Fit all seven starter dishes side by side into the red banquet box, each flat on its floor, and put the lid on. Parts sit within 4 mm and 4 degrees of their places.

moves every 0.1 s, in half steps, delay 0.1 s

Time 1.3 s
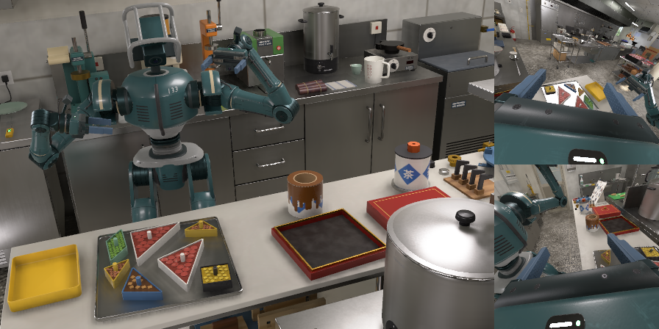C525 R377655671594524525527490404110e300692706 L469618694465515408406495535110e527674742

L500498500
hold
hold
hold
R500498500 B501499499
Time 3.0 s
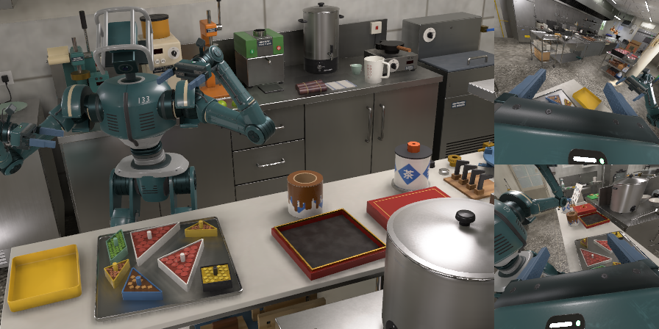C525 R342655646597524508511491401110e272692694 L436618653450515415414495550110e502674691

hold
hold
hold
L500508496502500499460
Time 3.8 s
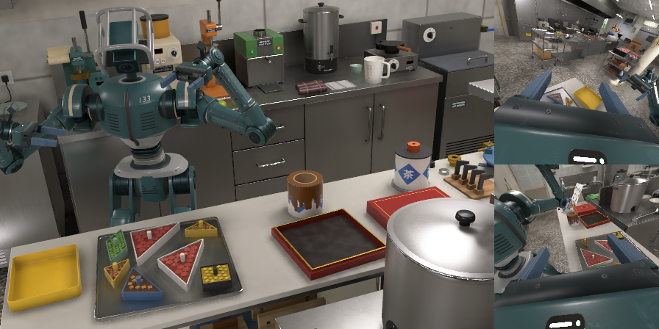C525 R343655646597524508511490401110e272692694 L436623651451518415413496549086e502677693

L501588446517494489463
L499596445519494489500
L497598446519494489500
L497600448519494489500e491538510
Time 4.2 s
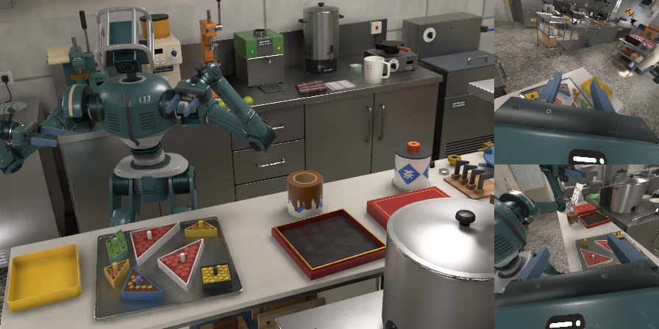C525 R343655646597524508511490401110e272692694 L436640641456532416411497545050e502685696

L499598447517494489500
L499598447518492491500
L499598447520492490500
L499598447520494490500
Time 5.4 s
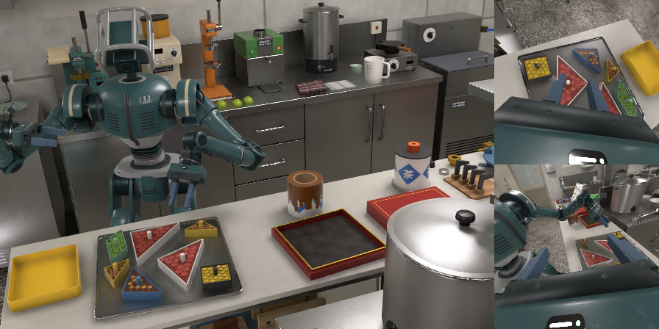C525 R343655646597524508511490401110e272692695 L436704607476571434406499533040e490701693

L498594473509496496500e474530499
L499582481506498498500
L500570487504498499500
L502548493
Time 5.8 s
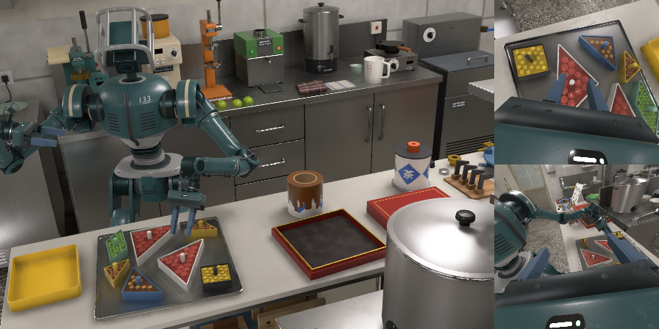C525 R343655646597524508511490401110e272692694 L436725600480577440405500531040e485708692

L500530500
L500512500
L500504500
L500502500
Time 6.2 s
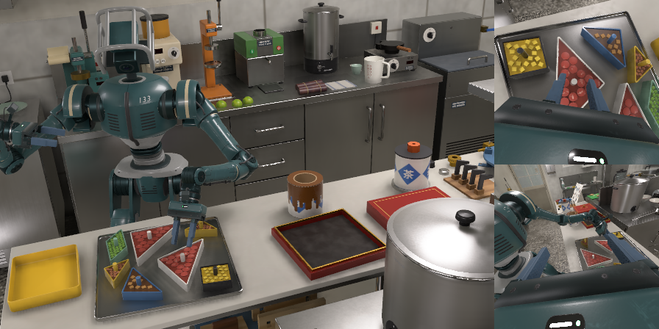C525 R343655646597524508511490401110e272692694 L436730599481577440405500530040e484709693

hold
hold
hold
L499508498
L500518494
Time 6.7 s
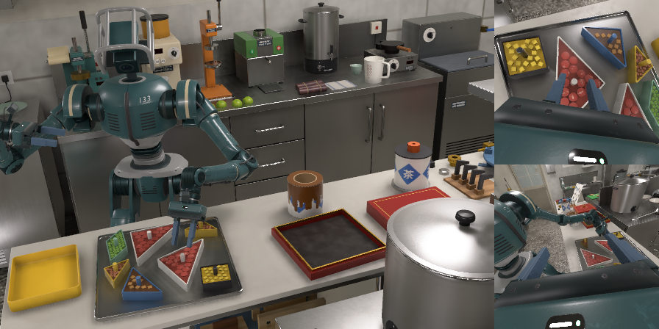C525 R343655646597524508511490401110e272692694 L436731599481577440405500530040e484709693

L498532490502500499500
L498542488
L496538491
L498526494
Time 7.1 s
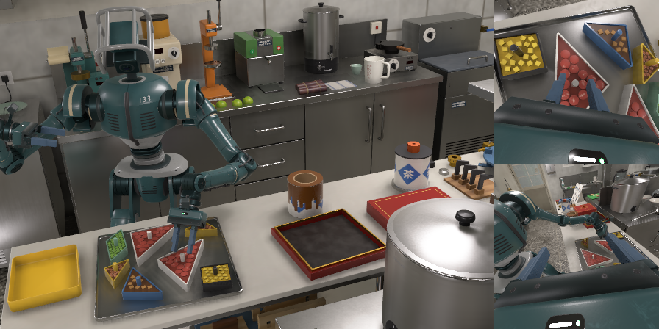C525 R343655646597524508511490401110e272692694 L436737598481578440405500530040e483710693

hold
hold
L500500500
L500500500500500500460
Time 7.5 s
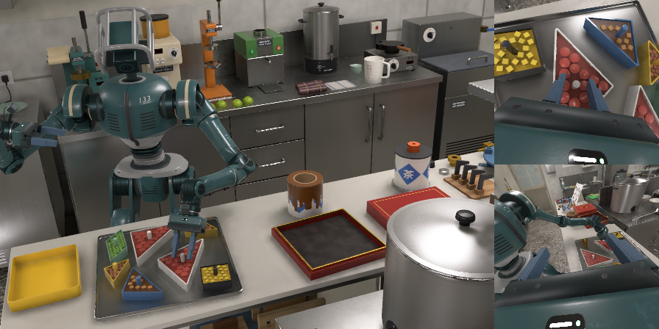C525 R343655646597524508511490401110e272692694 L435740597481578440405500530040e482711693

hold
L500500500
hold
hold
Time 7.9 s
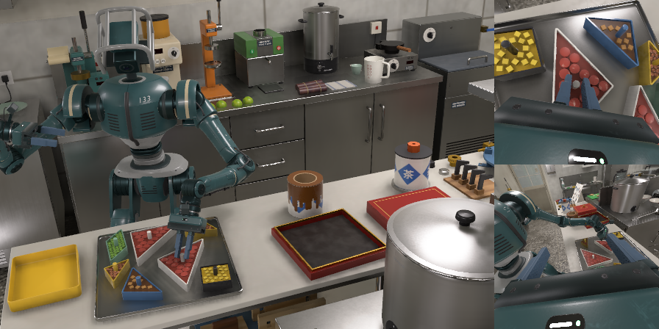C525 R343655646597524508511490401110e272692694 L435740597481578440405500530015e482711693

hold
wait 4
L500490500
L500476500
L502448499
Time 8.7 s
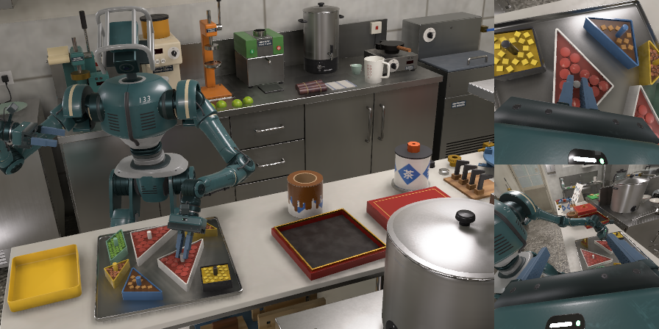C525 R343655646597524508511491401110e272692694 L435740597481578441405500530014e482711693

L505428502498498501500
L522422509498488501500
L544430515499476498500
L562450522500468500500
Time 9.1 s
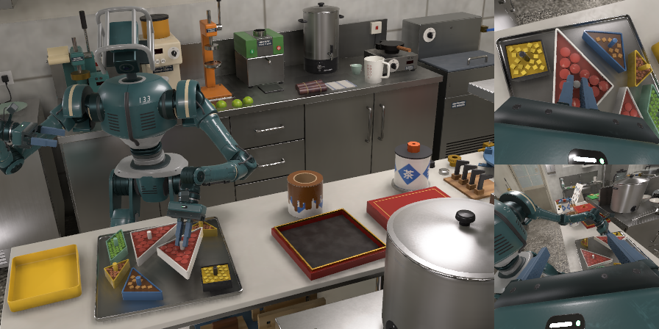C525 R343655646597524508511490401110e272692694 L437727598483578440404500527014e484707691

L569470523500464500500
L571484524500462500500
L572492526500462500500
L574496528500462500500
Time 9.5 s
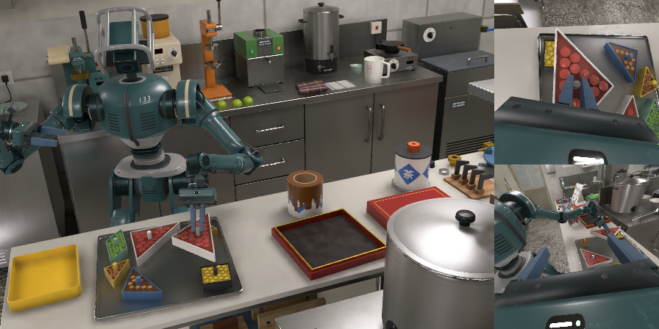C525 R343655646597524508511490401110e272692694 L451720603499578437400500501014e489705695

L575498529500460500500e517504528
L574498528500460500500e515504524
L574500528499460498500
L574498528499460498500
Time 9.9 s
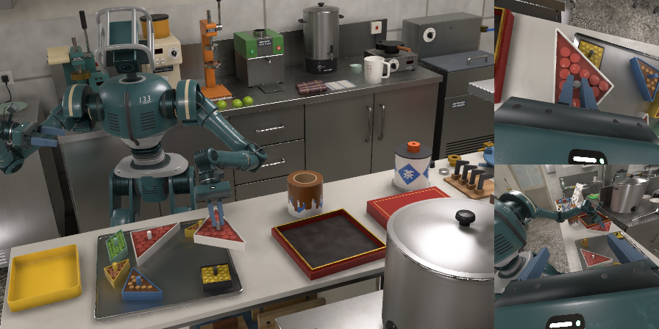C525 R343655646597524508511490401110e272692694 L469720609519578440405500469014e495705702

L573498528500460500500e524482519
L573498528500460500500e533468520
L573498530500460500500e537458518
L573496528500462500500e532460516
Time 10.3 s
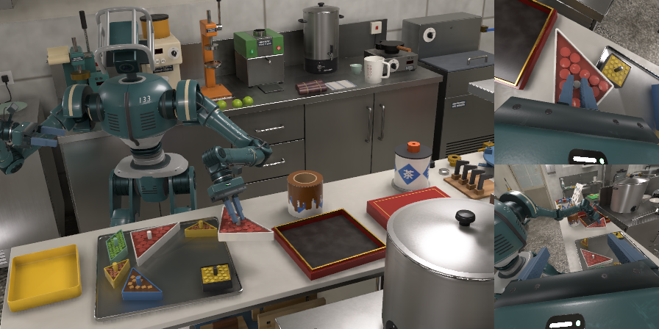C525 R343655646597524508511490401110e272692694 L483720614534578447416500446014e499701705

L573496528500462500500e526464514
L571498529500462500500e521470511
L571498531500460500500e519472510
L571498531502460499500e516472509
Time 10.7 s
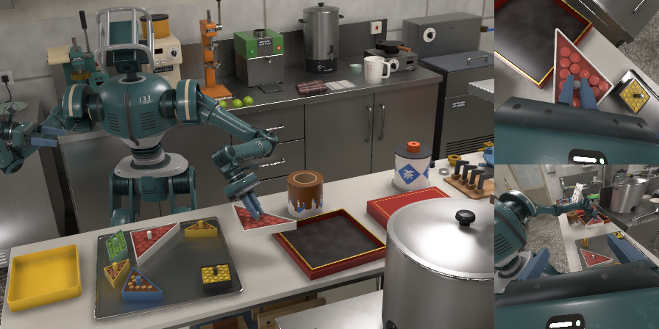C525 R343655646597524508511490401110e272692695 L499720621548578459435500424014e505694708

L573498528500462500500e514476508
L571498529500462500500e514474508
L571498529500460500500e510478505
L571496529499460498500e509478501
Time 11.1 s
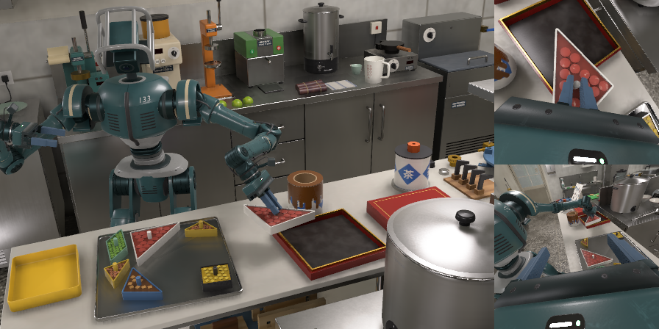C525 R343655646597524508511490401110e272692695 L514720627557578475460500408014e508688710

L569500530502462499500e509476501
L569498530500462500500
L566502528500464500500
L562510528500466500500
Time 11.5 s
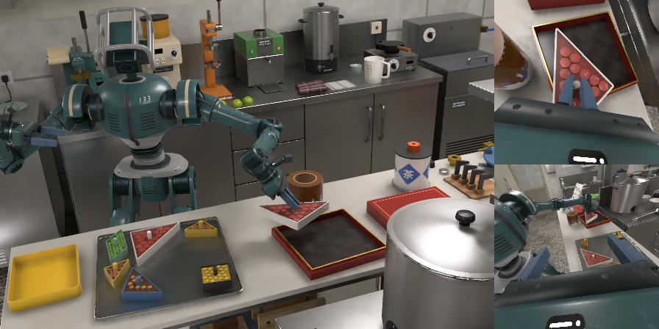C525 R343655646597524508511490401110e272692694 L532720634562578495492500400014e510684710

L559516525500466500500e499492492
L551526521501470497500e498494488
L543532518501476497500
L523532511500486500500
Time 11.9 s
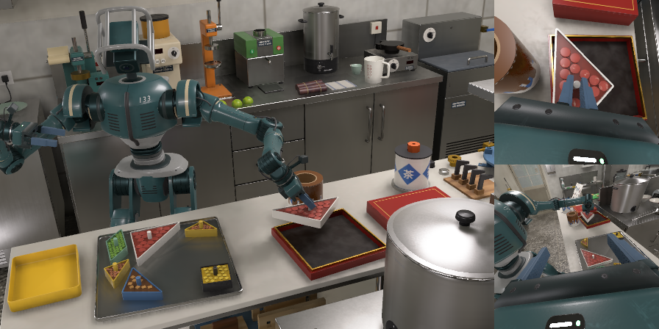C525 R343655646597524508511490401110e272692694 L543724639562578509514500401014e509683709

L510524505
L501514502500498500500
hold
L497498499
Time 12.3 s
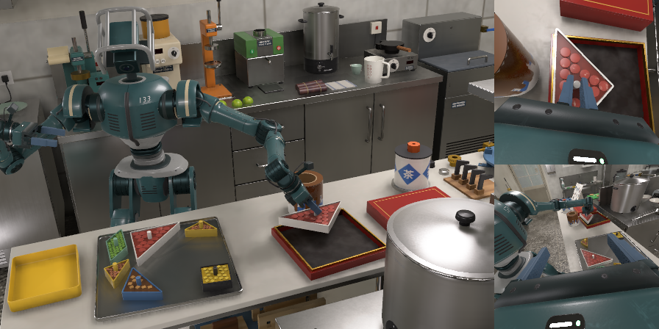C525 R343655646597524508511490401110e272692694 L547730641561578513520500402014e509685708

hold
hold
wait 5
L503498503
L506502504499502498500
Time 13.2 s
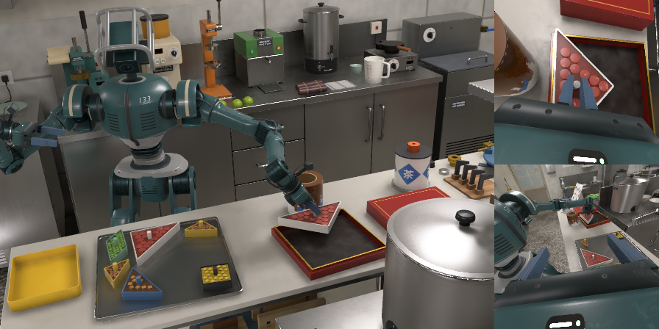C525 R343655646597524508511490401110e272692694 L547730641561578513521500402014e509685708

L503510503
L500518500
L498522501
L499522503
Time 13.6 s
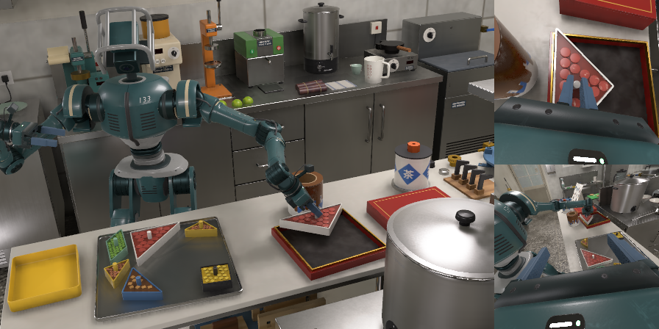C525 R343655646597524508511490401110e272692694 L547733641562577512520500402014e509685709

L498520505
L498518505
L497512503
L499508503
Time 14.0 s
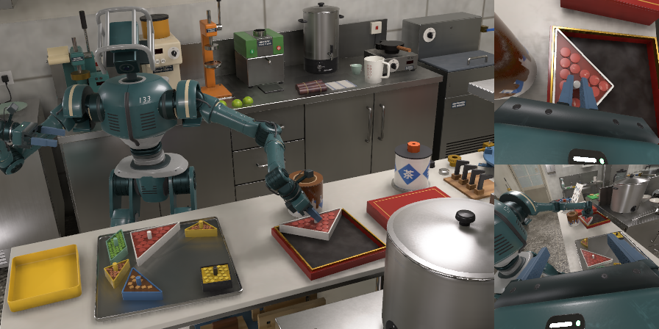C525 R343655646597524508511490401110e272692694 L547738642562577512520500402014e508687709

L499502503
hold
hold
hold
L500500500500500500511
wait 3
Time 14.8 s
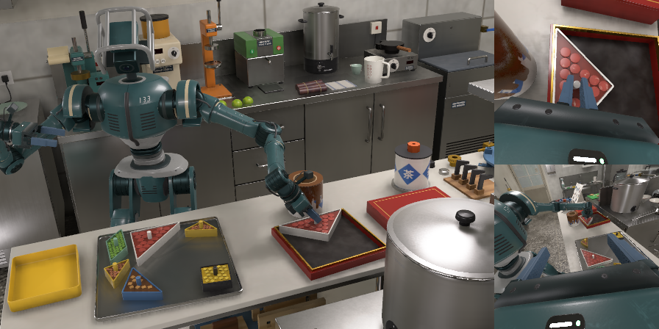C525 R343655646597524508511490401110e272692694 L547738642562577512520499402014e508687709

hold
hold
L498494501500500500516
L498484501
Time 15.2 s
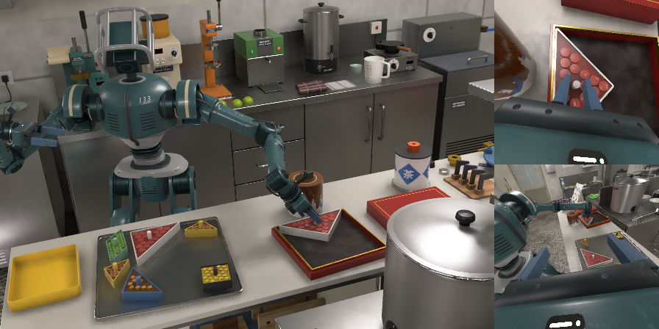C525 R343655646597524508511490401110e272692694 L547738642562577512520499402025e508687709

L493468498
L485448495500502500500
L467440485500510500500
L438446472501520497500
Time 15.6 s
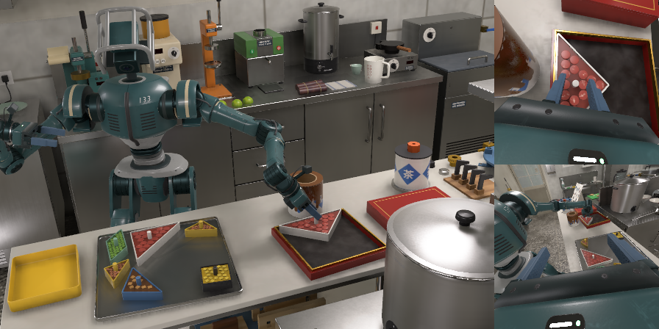C525 R343655646597524508511490401110e272692694 L545732642562577512519499402040e509685710

L417462461501530497500
L405480452501536497500e491500482
L402494449499538496500e488500475
L400500450499538496500
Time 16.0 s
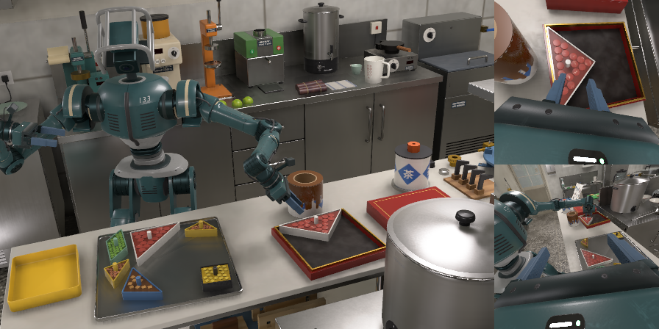C525 R343655646597524508511490401110e272692694 L526723632565576497495500400040e508684706

L397500449499538496500e482506468
L397500449499538498500e478506464
L399500448499538498500e474514465
L397502449499538496500e473508463
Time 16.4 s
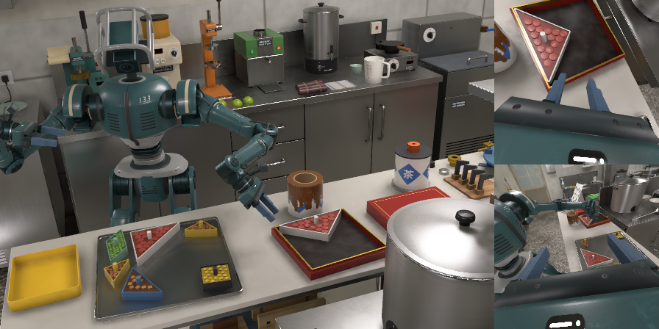C525 R343655646597524508511490401110e272692694 L507723623564575480471500404040e505685700

L398502451499538496500e474498460
L398500451499540496500
L398500451497540499500
L398500451497538499500
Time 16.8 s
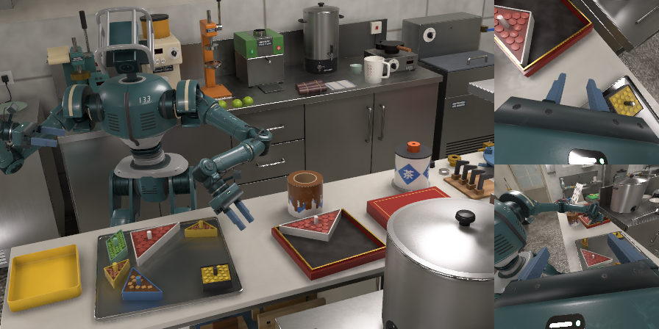C525 R343655646597524508511490401110e272692694 L485724612557573463445500417040e498687692

L398502451497538497500
L397502449497540497500
L398502451497540499500
L398500451497538499500
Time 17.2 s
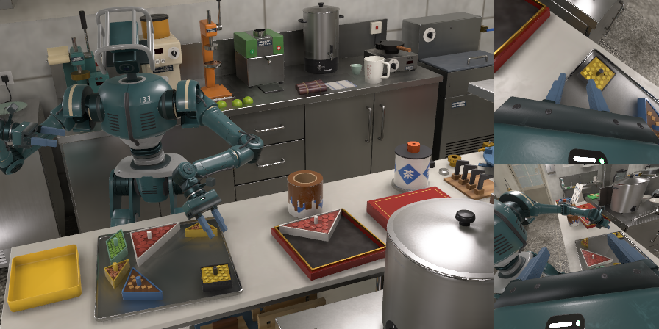C525 R343655646597524508511490401110e272692694 L461724600543571445421500439040e488690682

L396500451497538499500
L396500451497540499500
L396500451496540500500
L396502451496538500500
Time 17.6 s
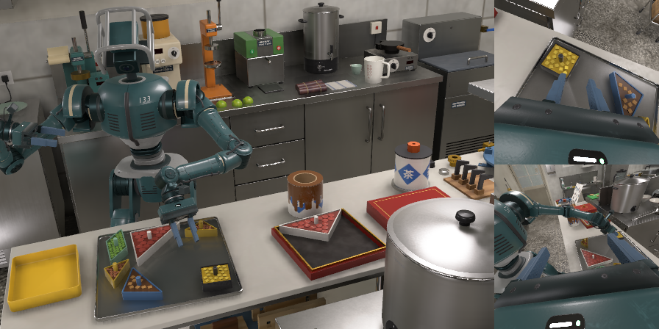C525 R343655646597524508511490401110e272692694 L441724590529570435408500460040e480690676

L397504453496538500500
L400504454496538500500
L407510458498536501500
L420520464498530501500
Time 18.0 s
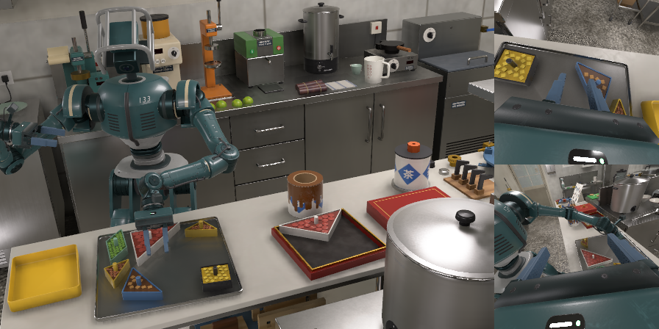C525 R343655646597524508511490401110e272692694 L417725579507568427400500491040e465690669

L445522474498522501500
L472522487498512501500
L490518495
hold
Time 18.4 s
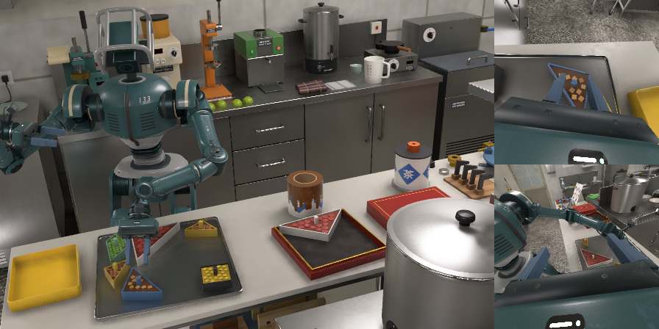C525 R343655646597524508511490401110e272692694 L407729574497567426400500504040e460691668

hold
hold
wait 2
L502502499
L502502499500502500500
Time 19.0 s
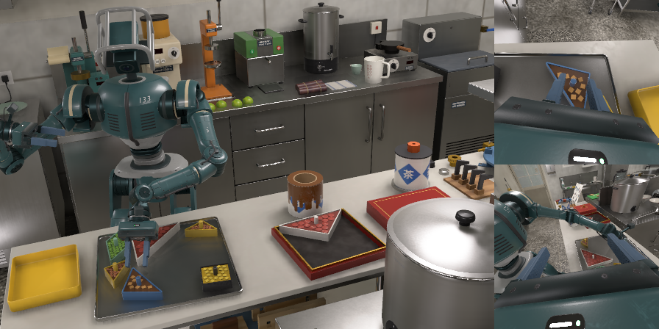C525 R343655646597524508511490401110e272692694 L406730574497567426400500504040e460692668

hold
hold
hold
L501506497
L500512496
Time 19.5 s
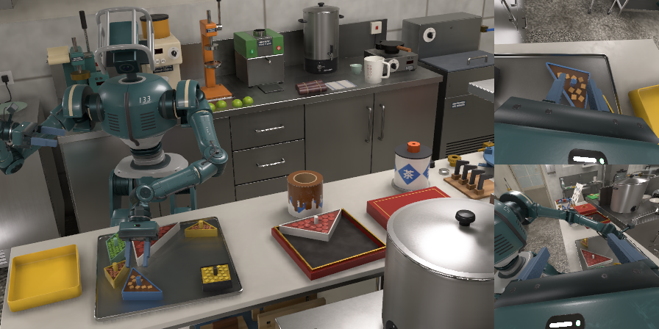C525 R343655646597524508511490401110e272692694 L407731574496567426400500505040e460692668

L502522493
L500530489
L501536487
L500534487
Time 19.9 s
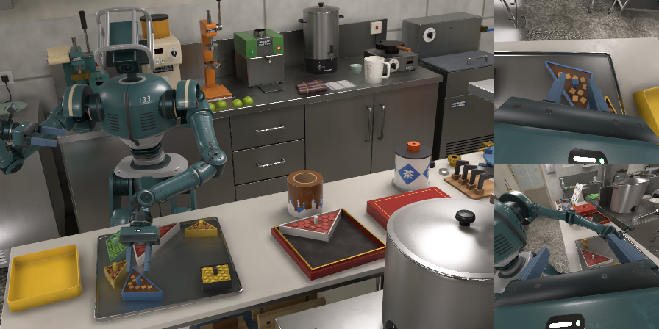C525 R343655646597524508511490401110e272692694 L407736572496567426400500505040e458694668

L500524489
L500516494
hold
hold
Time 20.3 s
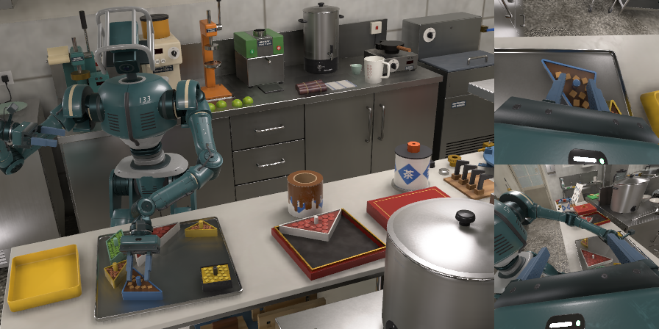C525 R343655646597524508511490401110e272692694 L407740570496567426400500505040e456695668

hold
L500500500500500500460
hold
hold
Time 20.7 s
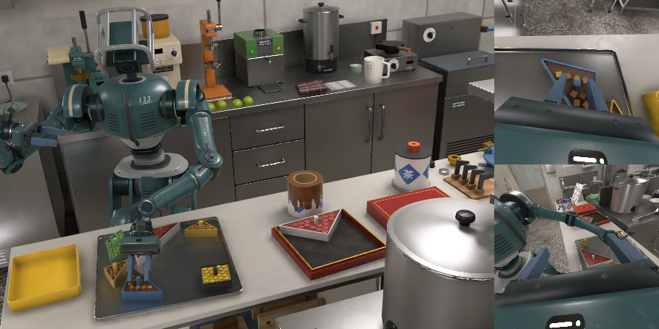C525 R343655646597524508511490401110e272692694 L407741570496567426400500505034e456695668

hold
hold
hold
hold
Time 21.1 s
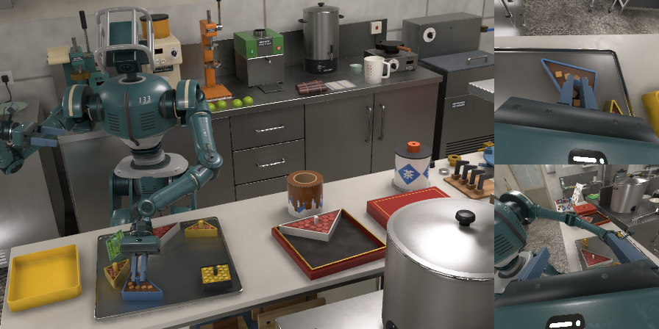C525 R343655646597524508511490401110e272692694 L407741570496567426400500505013e455695668

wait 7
L500490500
L500478500
L499454498e510476492
L503436501e515468490
L517424504500498500500
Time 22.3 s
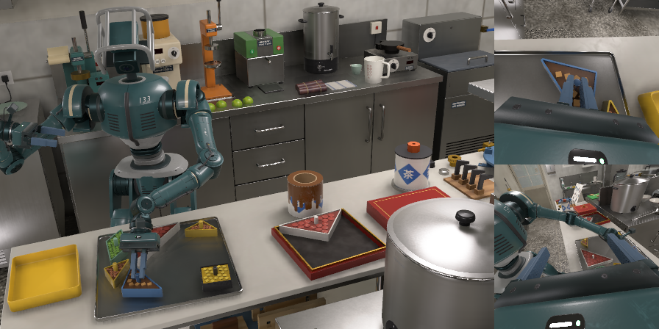C525 R343655646597524508511490401110e272692694 L407736570496567426400500505013e457693668

L539428507500496500500
L567442509500494500500
L588462512500492500500
L600480516500490500500
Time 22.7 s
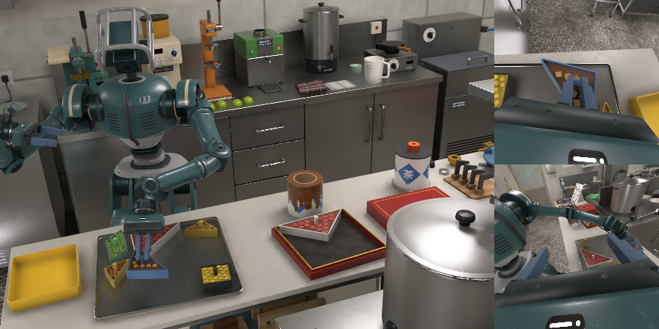C525 R343655646597524508511490401110e272692694 L415722571499567426400500502013e465687668

L607492517500488500500
L609498517500488500500
L609498517498490501500
L609500517500490500500
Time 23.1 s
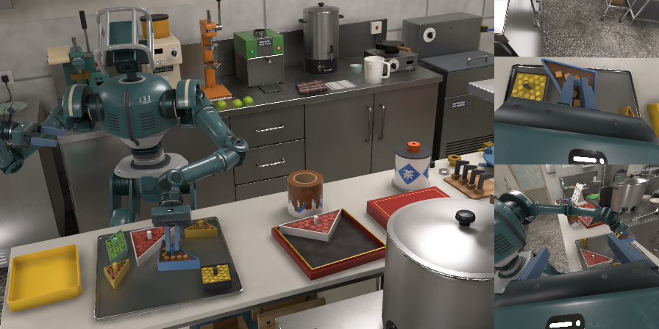C525 R343655646597524508511490401110e272692695 L437719575504567426400500494013e480686675

L609500517500490500500e558486540
L609498517500490500500
L609498517500488500500
L607498517500488500500
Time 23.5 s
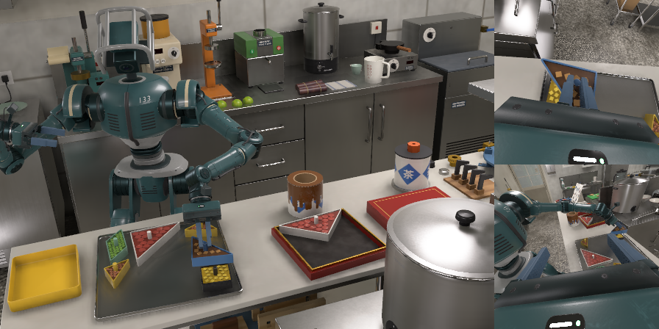C525 R343655646597524508511490401110e272692694 L461719579510567426401500487013e492684684

L610500519500490500500
L610500519500490500500
L609500517500488500500
L607498517499488498500
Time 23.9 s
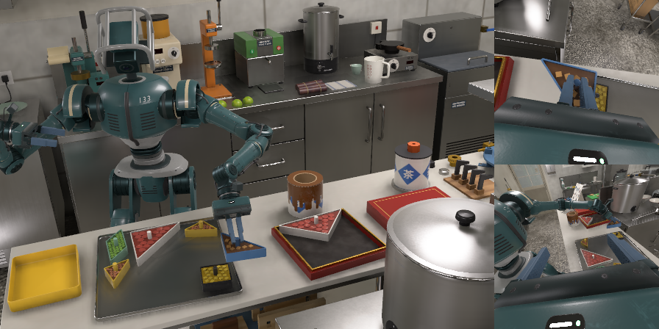C525 R343655646597524508511490401110e272692694 L487719584516567428402500478013e502681695

L608498519499490498500
L610500519500490500500e523478528
L607500517500490500500e518482525
L605500518500488500500e513490517
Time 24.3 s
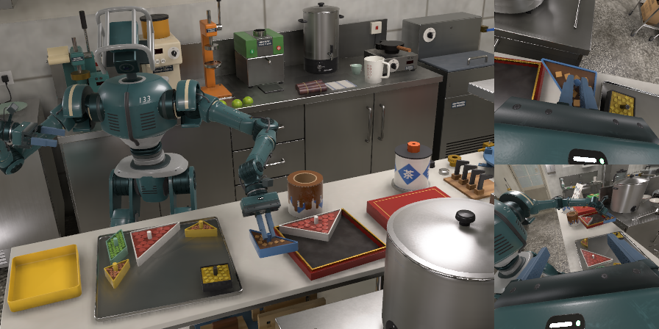C525 R343655646597524508511490401110e272692694 L507719587521567429404500471013e506678700

L603504519500488500500
L601510518500490500500
L591518515500492500500
L573530511500492500500
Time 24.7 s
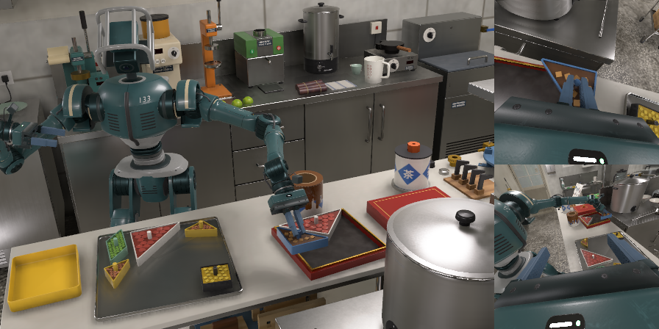C525 R343655646597524508511490401110e272692694 L529720591527567431407500464013e508677703

L550540509
L527536505
L512524504500498500500
L501510502
